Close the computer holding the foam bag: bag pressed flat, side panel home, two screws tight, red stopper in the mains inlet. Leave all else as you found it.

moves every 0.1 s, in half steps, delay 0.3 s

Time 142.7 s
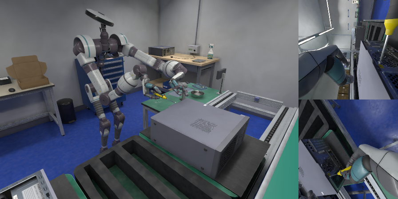C524 R517615532585523452468594488007t523538653i525575655m509556579e405650597 L554594492540547421576532557024t521473653i522411655m509446593e525591655

R501500498505500495500
hold
hold
hold
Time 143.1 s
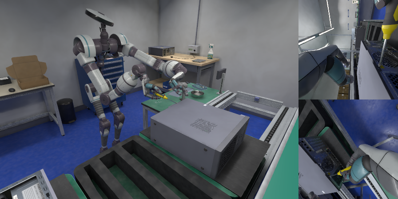C524 R518615531586522455473596495007t523538653i525575655m509556579e406650599 L554594492540547421576532557024t521473653i522411655m509446593e525591655

R500500500
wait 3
R502500500
R503502497
R503502497
hold
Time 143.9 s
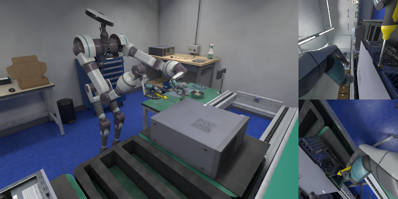C524 R518615530586521454474596495007t523538653i525575655m509556579e406650599 L554594492540547421576532557024t521473653i522411655m509446593e525591655

R502500500
R501500498
R503500497
hold
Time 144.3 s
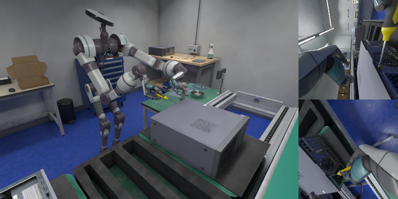C524 R518615530586521454474596495007t523538653i525575655m509556579e407649599 L554594492540547421576532557024t521473653i522411655m509446593e525591655

R502500500
hold
R501500498
hold
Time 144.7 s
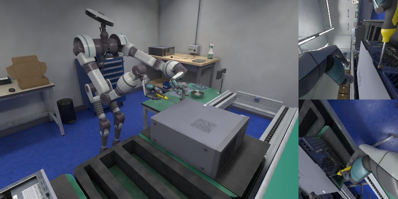C524 R519615529586521454474596495007t523538653i525575655m509556579e407649598 L554594492540547421576532557024t521473653i522411655m509446593e525591655

R501500498
R502500500
R502500500
R502500500
